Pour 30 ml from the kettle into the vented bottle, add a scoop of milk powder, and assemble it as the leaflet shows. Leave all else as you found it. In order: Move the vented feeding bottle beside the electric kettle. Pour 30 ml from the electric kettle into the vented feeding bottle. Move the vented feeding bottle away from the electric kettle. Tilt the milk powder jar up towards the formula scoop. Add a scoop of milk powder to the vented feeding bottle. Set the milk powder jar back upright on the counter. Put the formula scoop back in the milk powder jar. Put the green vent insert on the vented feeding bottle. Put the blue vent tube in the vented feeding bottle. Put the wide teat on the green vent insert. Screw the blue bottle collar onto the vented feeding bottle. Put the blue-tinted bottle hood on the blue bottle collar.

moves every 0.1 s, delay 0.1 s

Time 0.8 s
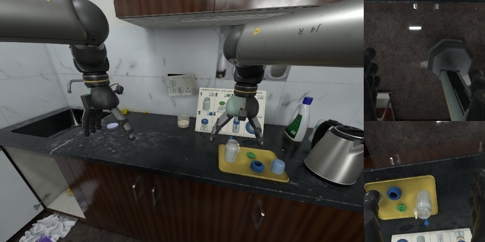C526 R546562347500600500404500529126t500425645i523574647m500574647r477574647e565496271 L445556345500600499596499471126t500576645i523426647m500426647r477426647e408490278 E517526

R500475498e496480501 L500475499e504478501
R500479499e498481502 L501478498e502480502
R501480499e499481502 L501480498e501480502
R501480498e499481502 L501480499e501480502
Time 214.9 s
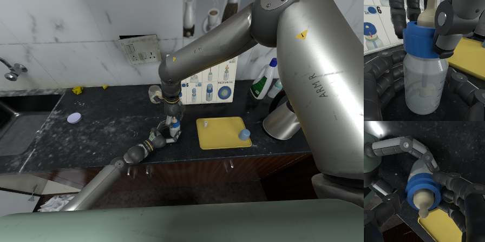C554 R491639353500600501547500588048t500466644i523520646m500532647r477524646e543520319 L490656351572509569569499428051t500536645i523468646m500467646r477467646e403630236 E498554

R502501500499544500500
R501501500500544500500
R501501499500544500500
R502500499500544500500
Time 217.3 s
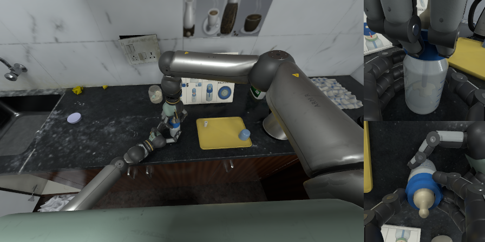C554 R492639352500600500403500478048t500466644i523520646m500532647r477524646e558553326 L490656351572509569569500428051t500536645i523468646m500467646r477467646e404630236 E498554

R501501499500543499500
R501500499500544499500
R500501499500543499500
R500501499500544499500
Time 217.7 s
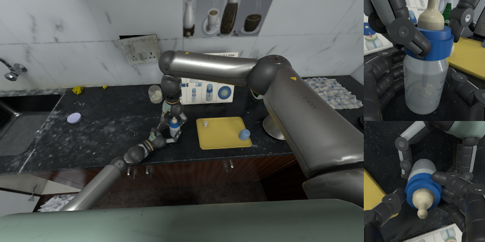C554 R492639352500600499409500542048t500465645i523519646m500531646r477524646e557555326 L490656350572509569569500428051t500536645i523468646m500467646r477467646e404630236 E498554

R500500499500543499500
R501500499500541500500
R501500499500525500500
hold
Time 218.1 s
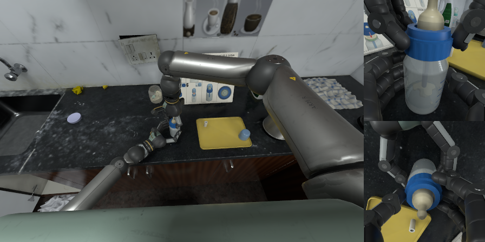C554 R492639352500600500454500589048t500465645i523519646m500531646r477524646e557556326 L490656350572509569569500428051t500536645i523468646m500467646r477467646e404630236 E498554

hold
R500500498
Re499496499
hold
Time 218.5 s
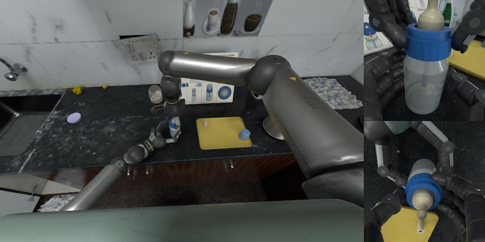C554 R491640352500600500460500592048t500465645i523519646m500531646r477524646e557555326 L490656350572509569569500428051t500536645i523468646m500467646r477467646e403630236 E498554

hold
hold
hold
hold
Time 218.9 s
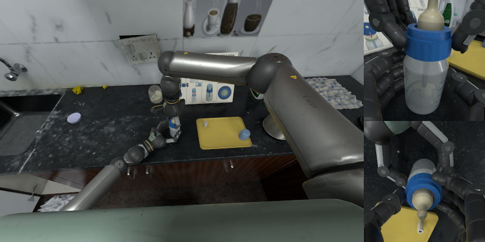C554 R491639352500600500460500592048t500465645i523519646m500531646r477524646e557554326 L490655350572509569569500428051t500536645i523468646m500467646r477467646e403630236 E498554

hold
hold
hold
hold
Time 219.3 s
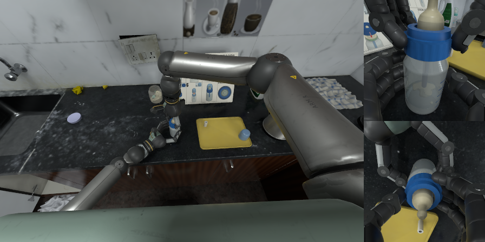C554 R491639352500600500460500592048t500465645i523519646m500531646r477524646e557554326 L490655350572509569569500428051t500536645i523468646m500467646r477467646e403630235 E498554

hold
hold
hold
hold
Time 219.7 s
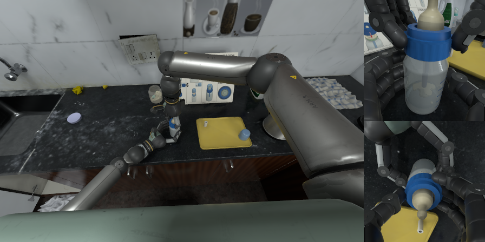C554 R491639352500600500460500592048t500465645i523519646m500531646r477524646e557554326 L490655350572509569569500428051t500536645i523468646m500467646r477467646e403630235 E498554

hold
hold
hold
hold
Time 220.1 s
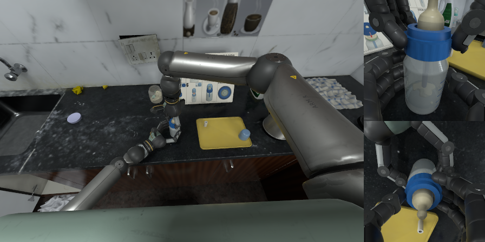C554 R491639352500600500460500592048t500465645i523519646m500531646r477524646e557554326 L490655350572509569569500428051t500536645i523468646m500467646r477467646e403630235 E498554

Rt500521495i500490496m500489497r500489497
Rt500507499i500496499m500496499r500496499
Rt500499500i500501500m500500501r500501500
Rm500501500
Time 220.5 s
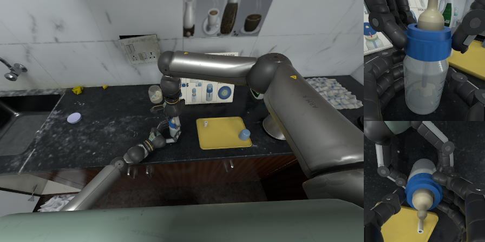C554 R491639352500600500460500592049t500465645i523520646m500532646r477524646e557554326 L490655350572509569569500428051t500536645i523468646m500467646r477467646e403630235 E498554

Rt500499500
Ri500501500m500501500r500501500
Rt500497500i500502500m500502500r500503500
R501500499t500493500i500509500m500507500r500509500
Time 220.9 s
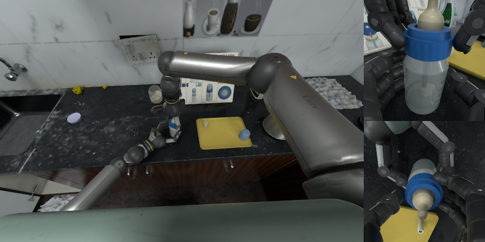C554 R491639352500600500460500592053t500463645i523521646m500533646r477526646e557554326 L490655350572509569569500428051t500536645i523468646m500467646r477467646e403630235 E498554

Rt500490500i500518500m500510500r500517500
Rt500493500i500520500m500508500
Rt500497500i500513500m500503500r500508500
Rt500501500i500505500m500499500
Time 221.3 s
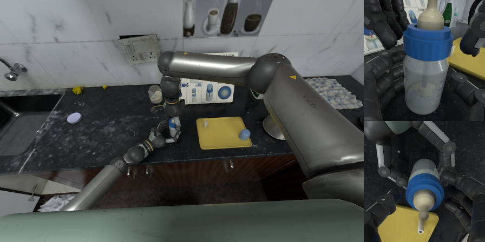C554 R491640352500600500460500592068t500456645i523536647m500542646r477540646e557554326 L490655351572509569569499428051t500536645i523468646m500467646r477467646e404630235 E498554

R501499499500497500500r500499500
R502499500500479500500t500502500e498479500 Le501500503
R503499500500460501500e496464499
R503498500500452501500
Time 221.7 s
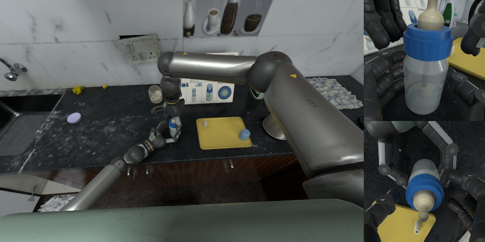C554 R492640352500600500440500580067t500456645i523541646m500541646r477541646e556546326 L490656350572509569569499428051t500536645i523468646m500467646r477467646e403630235 E498554

R502499499500451500500e495483498
R501500499500451501500
R501499499500451501500
R501499499500452500500
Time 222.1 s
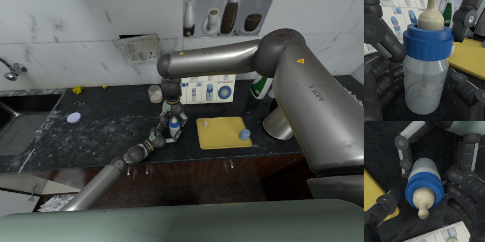C554 R492639352500600500404500527067t500457645i523541646m500541646r477541646e555541325 L490655351572509569569500428051t500536645i523468646m500467646r477467646e403630236 E498554

R501499499500451500500e491485497
R501499499500451501500
R501499499500451501500
R501499499500450500500
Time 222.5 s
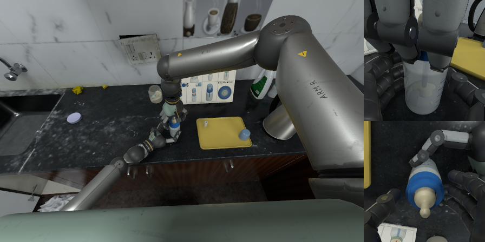C554 R492640352500600500411500454067t500457645i523541646m500541646r477541646e553535324 L490655350572509569569499428051t500536645i523468646m500467646r477467646e404630236 E498554

R501499499500450500500
R501499499500451501500e491484495 L501499499
R501500499500451501500
R502499499501451500500e494492497
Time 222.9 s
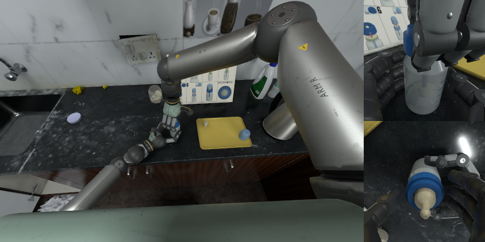C554 R492640352500600499468500405067t500457645i523541646m500541646r477541646e549529322 L490655350572509569569499428051t500536645i523468646m500467646r477467646e404630235 E498554

R502499499500451500500
R501499499500451501500e499500500
R501499499500451501500e501503501
R502499499500451500500e501503501
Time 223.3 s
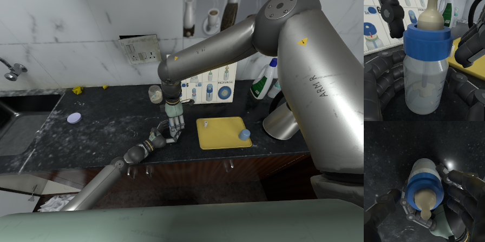C554 R492640352500600500541500409067t500457645i523541646m500541646r477541646e547526321 L490656350572509569569499428051t500536645i523468646m500467646r477467646e404630236 E498554

R501499499500451500500e498501500
R500499499500450501500e500502501
R500499499500451501500e501502501
R501499500500451500500e499502500
